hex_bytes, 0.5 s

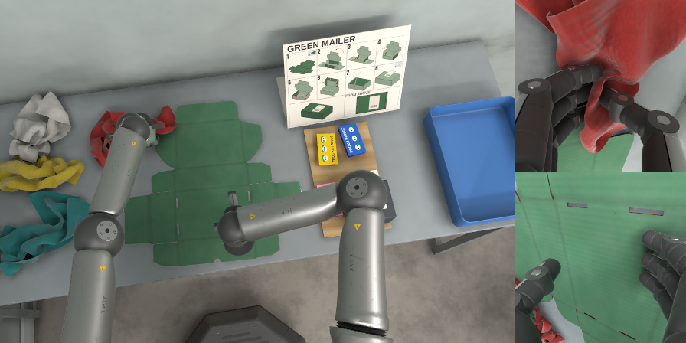R -59 1259 300, -9 87 49, 13 50 -86, 80, tips 0 -50 145, 23 48 146, 0 48 146, -23 48 146. L -330 1281 559, -6 93 37, -16 -37 91, 1, tips 0 6 141, 23 -7 144, 0 -13 145, -23 -9 144. Base. Camera 1302, 0 95 32, 100 0 0

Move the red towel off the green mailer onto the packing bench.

8008008008008008004028008008008008087F28007F37FC80080080081C8478117AF7F7818FFF8007F280180080C80A80080080080080D803800800800
